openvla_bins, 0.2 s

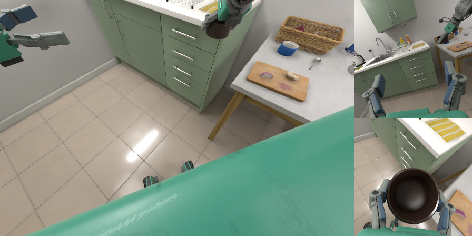R 149 -332 427, -5 -21 98, 100 -6 4, 92. L -295 -219 273, 61 -64 47, 78 60 -20, 116. Base. Camera 1199, 0 -51 -86

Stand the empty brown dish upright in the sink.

128 128 128 128 128 128 182 128 128 128 128 128 128 255 130 132 129
